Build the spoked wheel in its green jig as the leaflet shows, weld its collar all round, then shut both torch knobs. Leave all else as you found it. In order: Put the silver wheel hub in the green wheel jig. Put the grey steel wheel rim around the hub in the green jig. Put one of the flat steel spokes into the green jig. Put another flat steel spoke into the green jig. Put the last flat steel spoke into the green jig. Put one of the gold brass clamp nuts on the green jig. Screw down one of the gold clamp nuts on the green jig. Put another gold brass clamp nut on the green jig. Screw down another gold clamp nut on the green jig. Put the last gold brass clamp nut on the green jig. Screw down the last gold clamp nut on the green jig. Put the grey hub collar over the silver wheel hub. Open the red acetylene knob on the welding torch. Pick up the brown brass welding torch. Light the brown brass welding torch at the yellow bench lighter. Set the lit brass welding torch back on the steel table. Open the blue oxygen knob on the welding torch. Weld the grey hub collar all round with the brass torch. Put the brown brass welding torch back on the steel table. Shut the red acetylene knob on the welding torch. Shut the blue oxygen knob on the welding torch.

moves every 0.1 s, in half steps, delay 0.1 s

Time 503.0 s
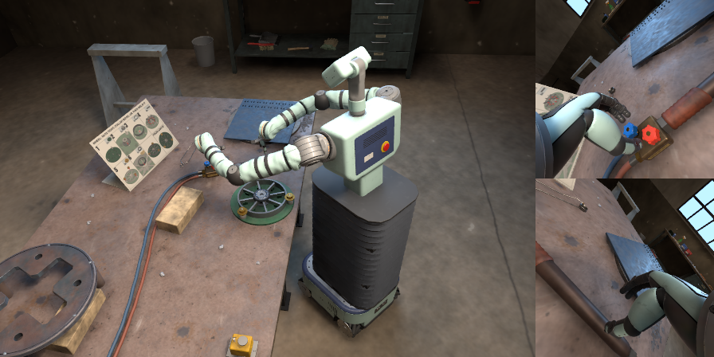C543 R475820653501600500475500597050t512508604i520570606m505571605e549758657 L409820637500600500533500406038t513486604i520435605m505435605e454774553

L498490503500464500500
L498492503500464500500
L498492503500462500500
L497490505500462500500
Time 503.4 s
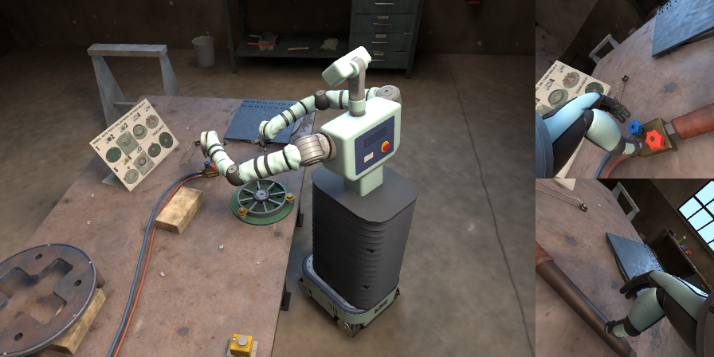C543 R475820653501600500475500597050t512508604i520570606m505571605e549758657 L408819638500600500558500419038t513486604i520435605m505435605e454774553

L496492502499464502500
L496492502499464502500
L498490503500462500500
L498490503500462500500
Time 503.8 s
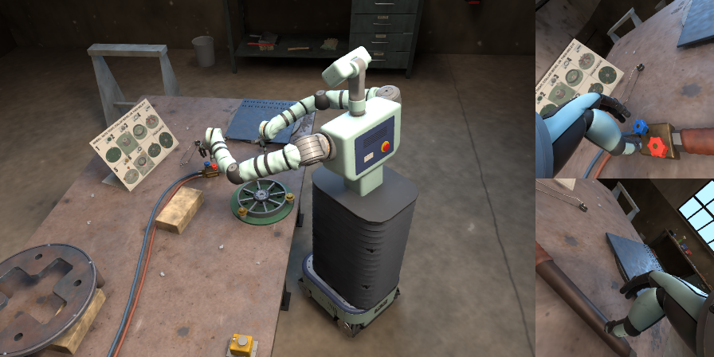C543 R475820653501600500475500597050t512508604i520570606m505571605e549758657 L406818639500600500579500439038t513486604i520435605m505435605e455774557

L498492503499464502500
L498492503499464502500
L498492503500464500500
L496492502500462500500
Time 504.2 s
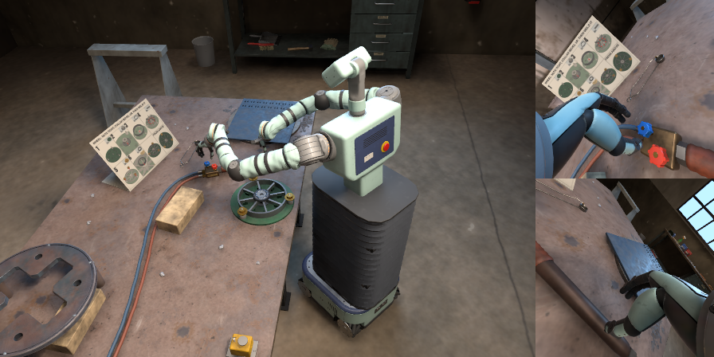C543 R475820653501600500475500597050t512508604i520570606m505571605e549758657 L405817640500600500593500464038t513486604i520435605m505435605e456774562

L498490503500462500500
L498490503499464502500
L495490504499470502500
L497492505499476502500
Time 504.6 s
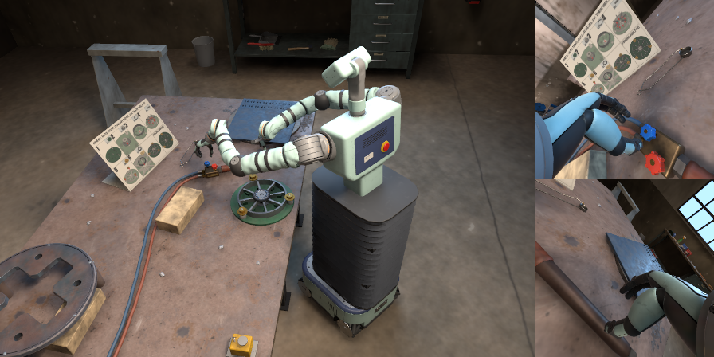C543 R475820653501600500475500597050t512508604i520570606m505571605e549758657 L403816641500600500600500491038t513486604i520435605m505435605e457774570

L499492502499486502500
hold
hold
hold
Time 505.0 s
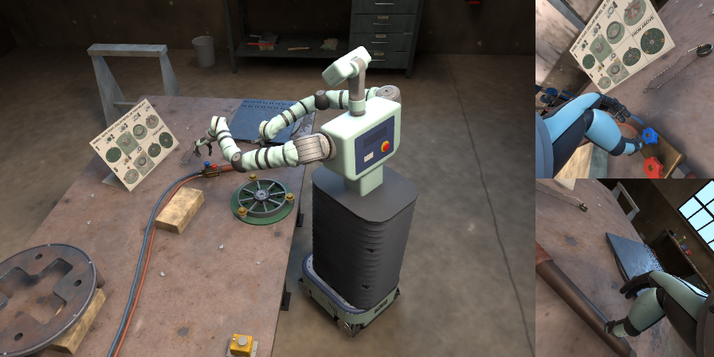C543 R475820653501600500475500597050t512508604i520570606m505571605e549758657 L403815641500600499600500500038t513486604i520435605m505435605e458774573

L503520502
L502544504503500499500
L503548502
L503542499
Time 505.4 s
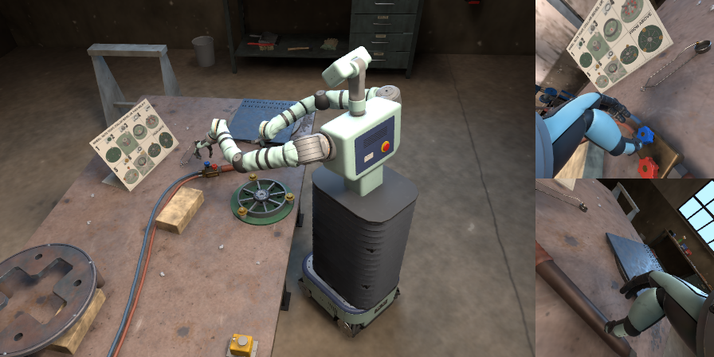C543 R475820653501600500475500597050t512508604i520570606m505571605e549758657 L402822642500600500600500500038t513486604i520435605m505435605e459776574

L504534498
L506526499t500497500i500502500m500502500
L503512499499498502500t500492500i500508500m500508500
L503500499500496500500t500488500i500512500m500512500
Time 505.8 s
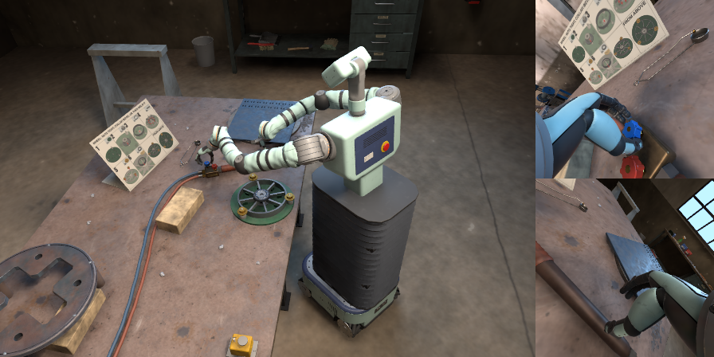C543 R475820653501600500475500597050t512508604i520570606m505571605e549758657 L402830642500600500600500500036t513485604i520436605m505436605e461779575

L504496498500498500500t500489500i500512500m500512500
L504496498500504500500t500498500i499500500m500500499
L503496499500508500500t501489497i499501499m500501498
L503496499500512500500t502477491i499506497m499507495
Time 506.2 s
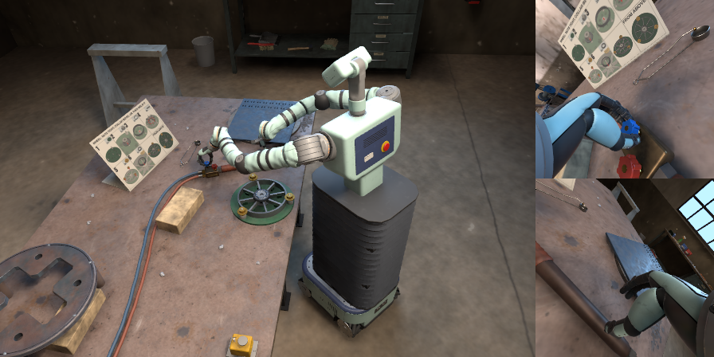C543 R475820653501600500475500597050t512508604i520570606m505571605e549758657 L403830642500600500600500499021t513479605i520445605m505444605e461779575

L501496498500534500500t503470487i499512496m499511495
L501494498500556500500t503473488m499511495e482490459
L501494498502568501500t502471487i498514495m500515494
L501494498502574501500i498515495
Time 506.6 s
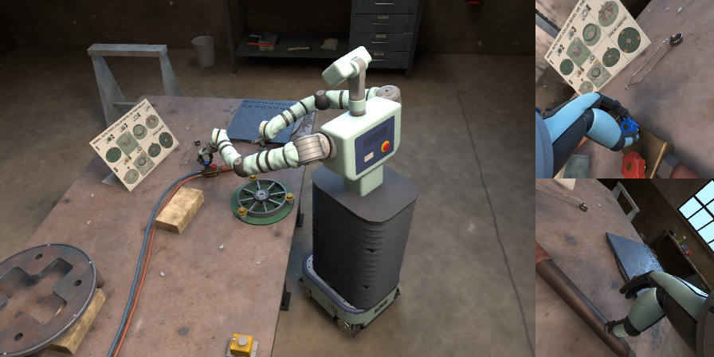C543 R475820653501600500475500597050t512508604i520570606m505571605e549758657 L403830642500600500595500469016t515474604i520446605m504445604e458777566

L501494498500576500500t500472487
L501494498501576498500i498514495
L501494498501576498500
L501494498502574501500
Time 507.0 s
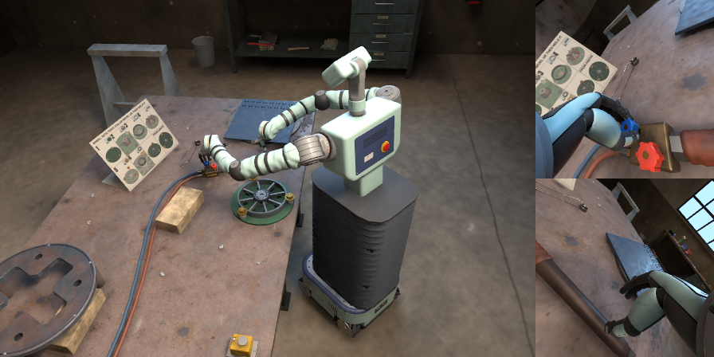C543 R475820653501600500475500597050t512508604i520570606m505571605e549758657 L403830642501600499563499422016t515475604i520447605m506445604e456775562

L500494500502574501500
L500494500500570500500
L504494501500544500500
L507494500502516501500t495472487
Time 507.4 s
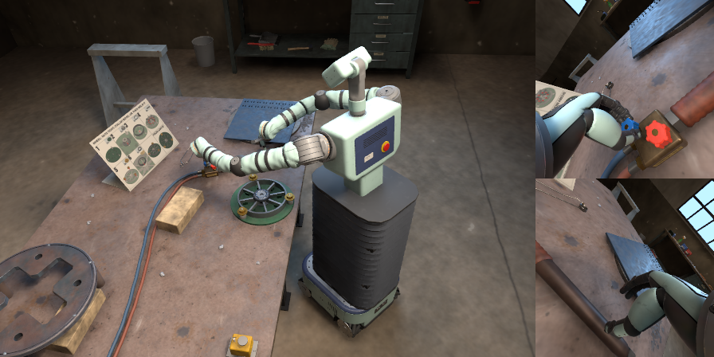C543 R475820653501600500475500597050t512508604i520570606m505571605e549758657 L402830642500600500516500401015t520474604i520447605m505446604e457773571

L506494499500504500500
R504496498 Lt493472487
hold
Lt492472487
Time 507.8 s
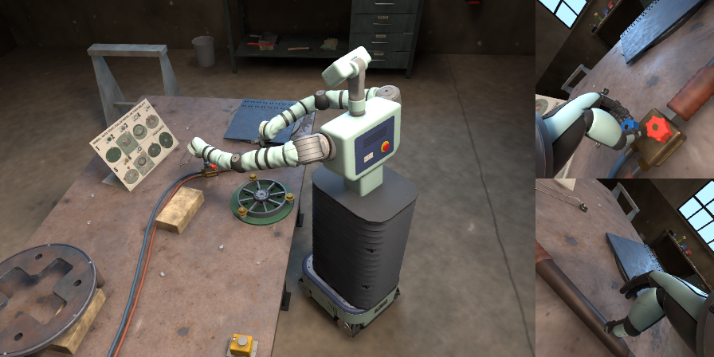C543 R475820653501600500475500597050t512508604i520570606m505571605e549758657 L402830642500600500513500401015t520474604i520447605m505446604e457773572

hold
L508494496t491472487
L509492497
Lt490472487
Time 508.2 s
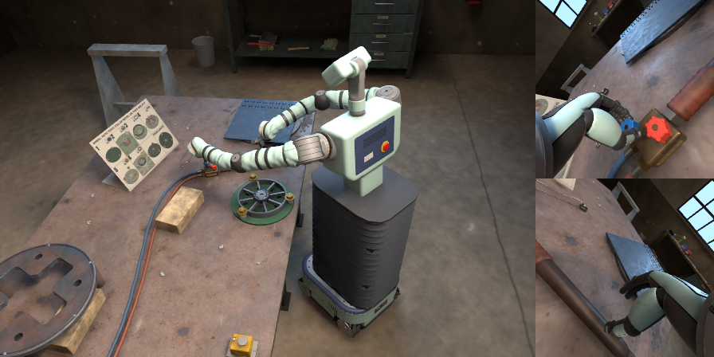C543 R475820653501600500475500597050t512508604i520570606m505571605e549758657 L402830642500600500513500401015t519474604i520447604m505446604e457774571

hold
hold
hold
Lt496486495i499506498m500507497
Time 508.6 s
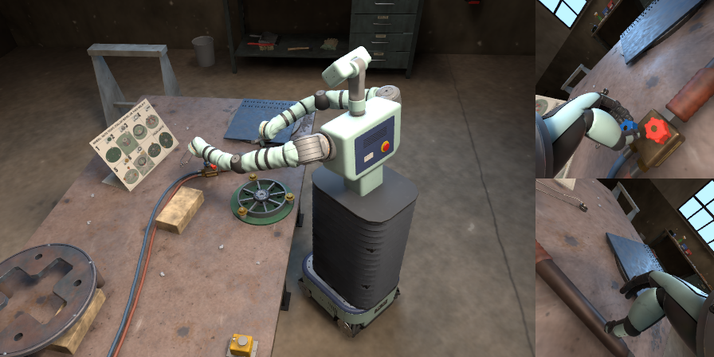C543 R475820653501600500475500597050t512508604i520570606m505571605e549758657 L403830642500600500513500401015t517474604i520448604m505446604e457774571

L504492498t501500500i500499500m500501500
Lt500501500m500499500
Lt500501500i500498500m500498500
L505484496t499501500i500498500m500498500
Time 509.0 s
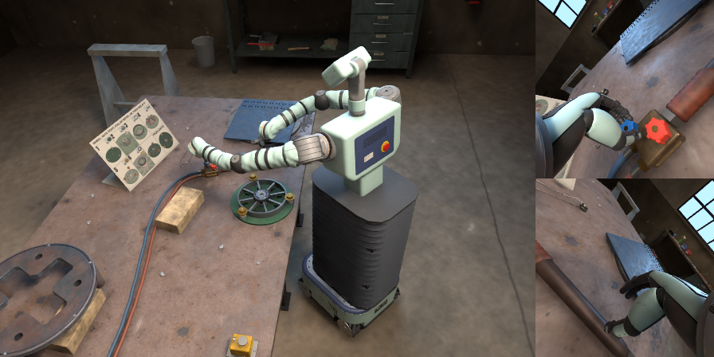C543 R475820653501600500475500597050t512508604i520570606m505571605e549758657 L403829642500600500512500401018t519477604i520446604m505445604e457773571

L505472496t499502500i500497500m500497500
L504464498t497510500i500491500m500491500
L506460499500498500500t496509500
L506470499500486500500t496507501i500493501m500495501
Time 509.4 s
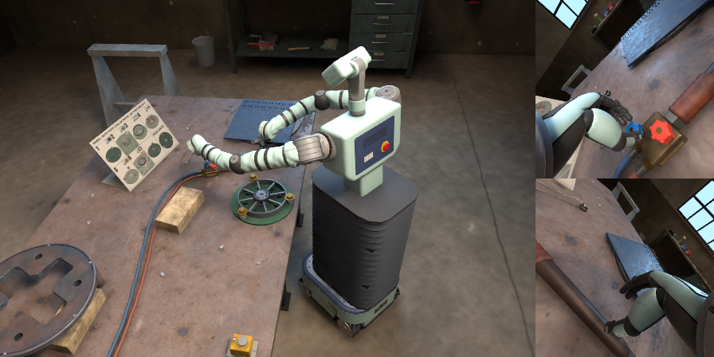C543 R475820653501600500475500597050t512508604i520570606m505571605e549758657 L403824642500600500512500401029t517481604i520441605m505439605e456772568

L503484499500472500500
L503490499500466500500t498501500
L504490498502466501500
L506490499502466501500
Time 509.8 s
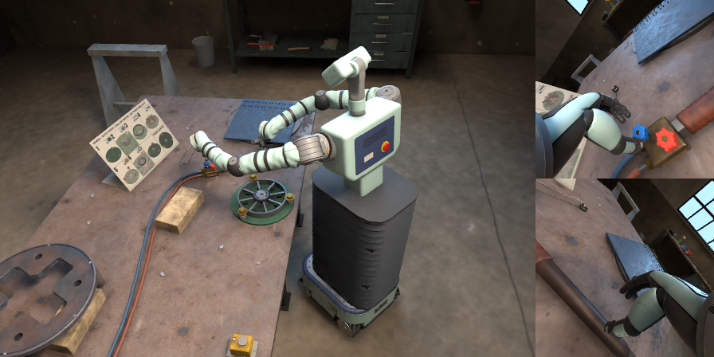C543 R475820653501600500475500597050t512508604i520570606m505571605e549758657 L403821642500600500533499406038t514486605i520436605m505436605e454772562

L504488498500466500500t499500500
L504490498500466500500
L503490499500466500500
L503490499500466500500
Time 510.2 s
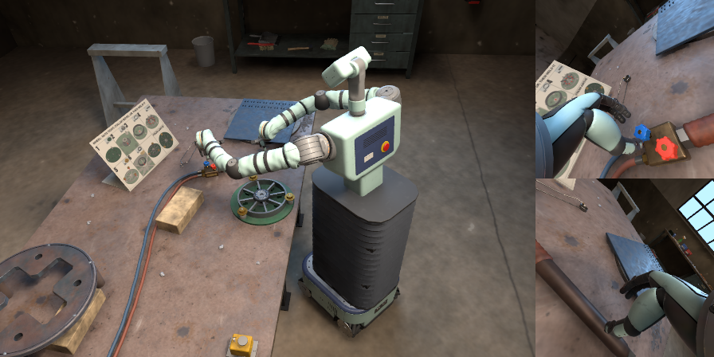C543 R475820653501600500475500597050t512508604i520570606m505571605e549758657 L403820642500600500557500418038t513486604i520436606m505436605e454771559

L503490499500466500500
L504490498500466500500
L504490498502464501500
L504490501502464501500
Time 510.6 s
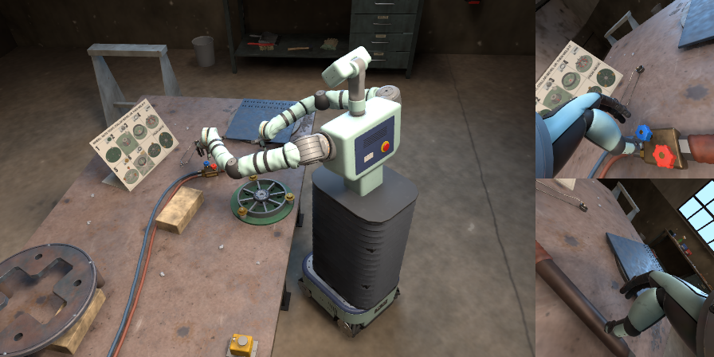C543 R475820653501600500475500597050t512508604i520570606m505571605e549758657 L403818642500600500576500436038t513486604i520436606m505436605e454771559

L504490501500466500500e501494520
L503490499500466500500
L503490499500466500500
L504490498498466499500
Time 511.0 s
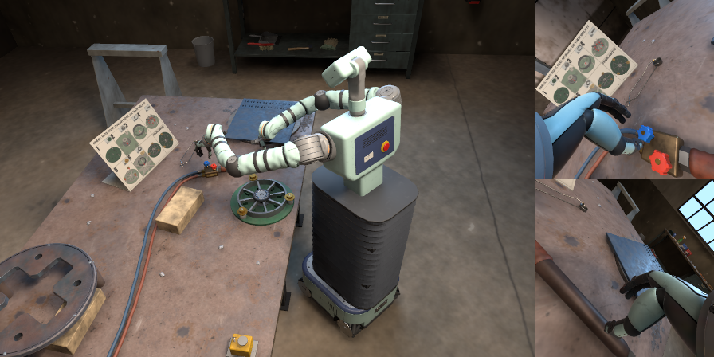C543 R475820653501600500475500597050t512508604i520570606m505571605e549758657 L403817642500600501591500458038t513486604i520436606m505436605e454770563

L504488498499466502500
L504490501499466502500
L503490499500466500500
L503490499500468500500
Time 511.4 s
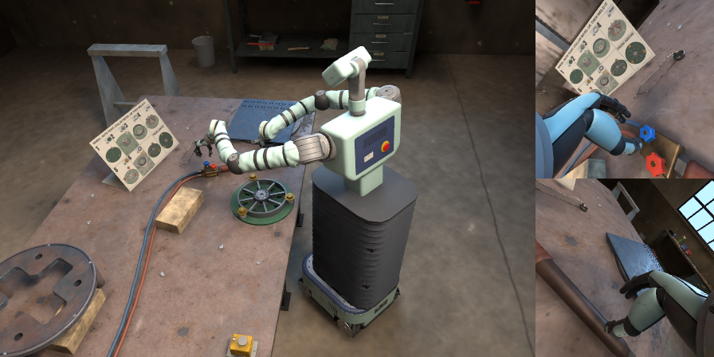C543 R475820653501600500475500597050t512508604i520570606m505571605e549758657 L403816642500600501599500484038t513486604i520436606m505436605e455770568

L504490498499474502500
L506492499499486502500
hold
L503494499
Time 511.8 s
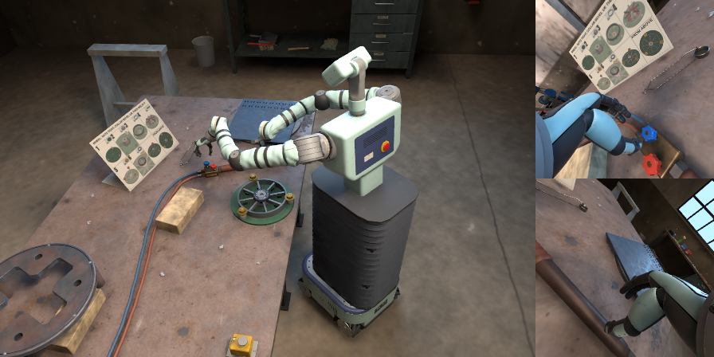C543 R475820653501600500475500597050t512508604i520570606m505571605e549758657 L403815641500600500600500500038t513486604i520436606m505436605e456770571

L503494499500500500500
R503492499 L503492499
R503470499 L504474498
R507446497 L509452494
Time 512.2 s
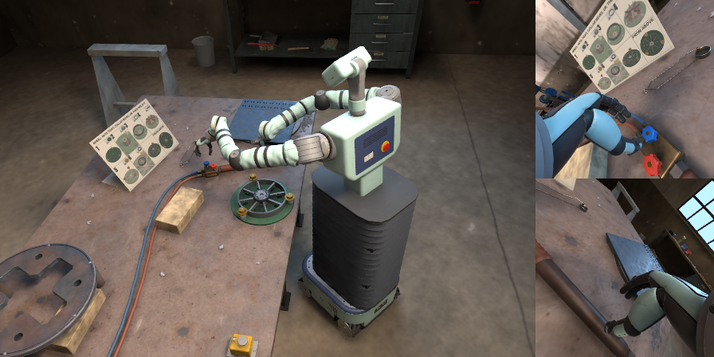C543 R475819653501600501475500597050t512508604i520570606m505571605e549756657 L403814641500600500600500500038t513486604i520436606m505436605e456769571

R515426488 L518436481
R524416475 L531432465e484480463
R535420459 L543438452e483480447
R544430445 L548446443
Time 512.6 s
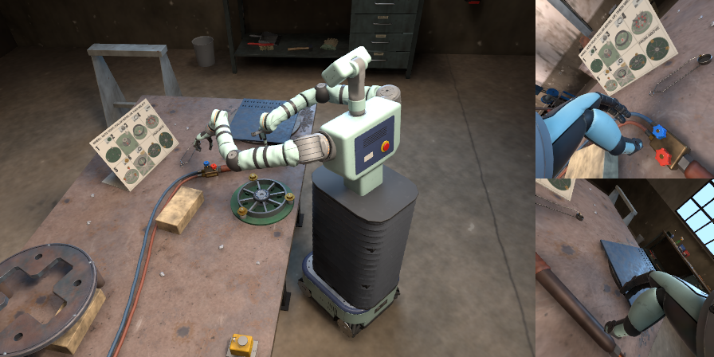C543 R478803649500600501475499597050t512508604i520570606m505571605e550746662 L407801636499600501600501500037t513486604i520436606m505436605e452765562

R552442438 L550454440
R556452436 L550460440
R549462442e496430481 L543466447
R541468450e496424471 L536470457
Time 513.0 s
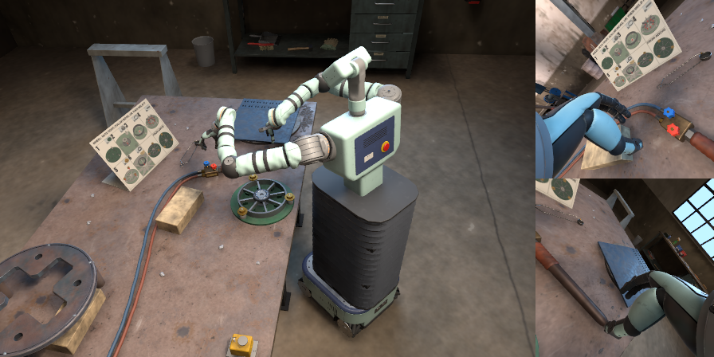C543 R489792636500600501475499597050t512508604i520570606m505571605e550731661 L418791623499600501600501499037t513486605i520436606m505436605e450761548

R534474460e499432470 L531476465
R527480470e501446474 L525482474
R517488482e500472483 L515490486
R508494496e501492496 L507494497
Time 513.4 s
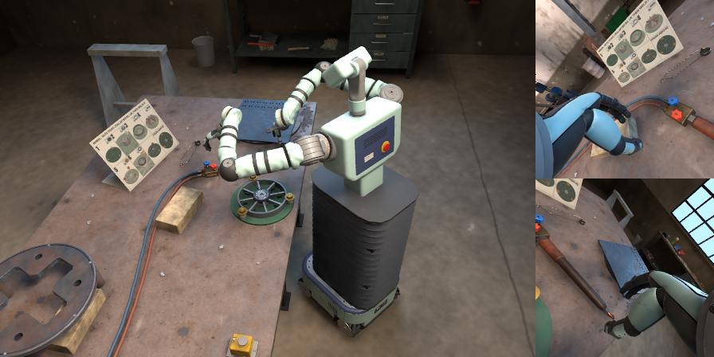C543 R495787628500600501475499597050t512508604i520570606m505571605e550719656 L423787616499600501600501499037t513486605i520436606m505436605e450758542

hold
L503496499
hold
hold
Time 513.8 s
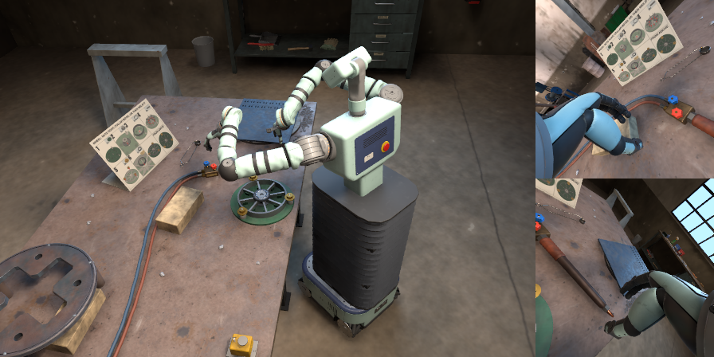C543 R495787628501600500475500597050t512508604i520570606m505571605e550719656 L423787616500600500600500500037t513486605i520436606m505436605e450757542

R504496498
L500498500
hold
L503496499
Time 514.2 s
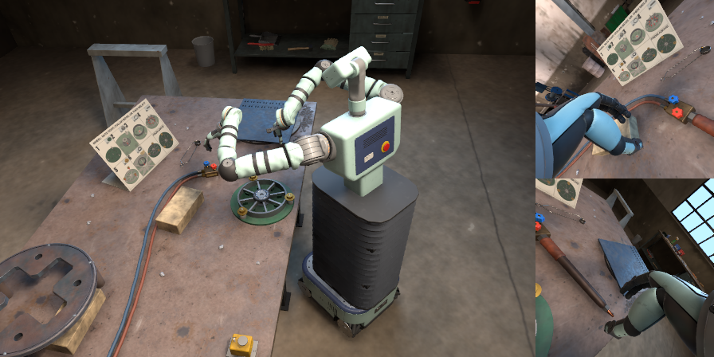C543 R496787628501600500475500597050t512508604i520570606m505571605e550719655 L423787616500600500600500500037t513486605i520436606m505436605e450758542

hold
hold
hold
hold
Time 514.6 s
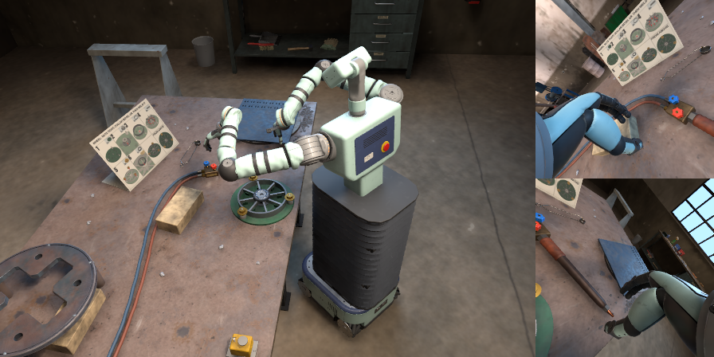C543 R496787628501600500475500597050t512508604i520570606m505571605e550719655 L423787616500600500600500500037t513486605i520436606m505436605e450757542

hold
hold
hold
hold
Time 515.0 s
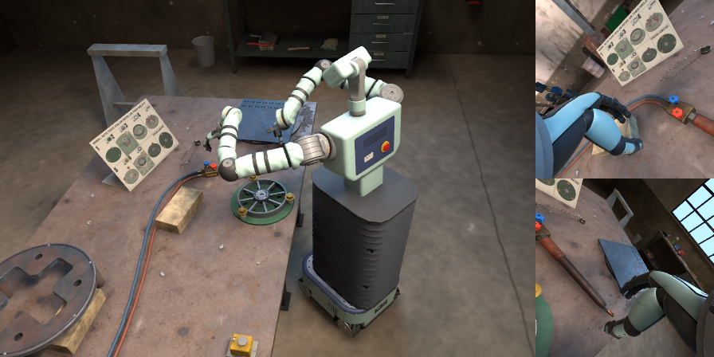C543 R496787628501600500475500597050t512508604i520570606m505571605e550719655 L423787616500600500600500500037t513486605i520436606m505436605e450757542

hold
hold
hold
hold
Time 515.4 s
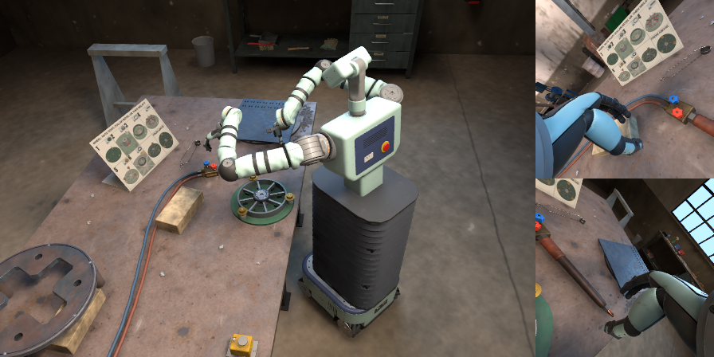C543 R496787628501600500475500597050t512508604i520570606m505571605e550719655 L423787616500600500600500500037t513486605i520436606m505436605e450757542

hold
hold
hold
hold
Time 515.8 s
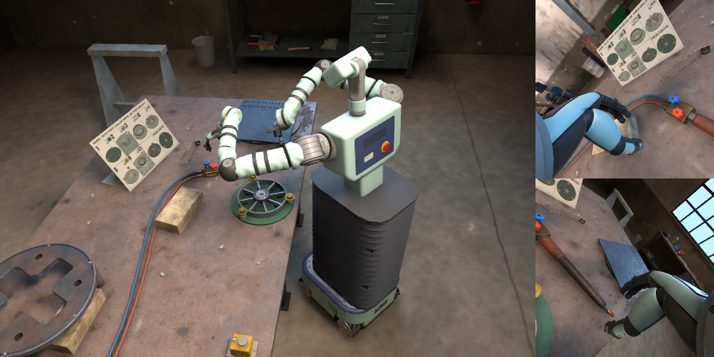C543 R496787628501600500475500597050t512508604i520570606m505571605e550719655 L423787616500600500600500500037t513486605i520436606m505436605e450757542

done
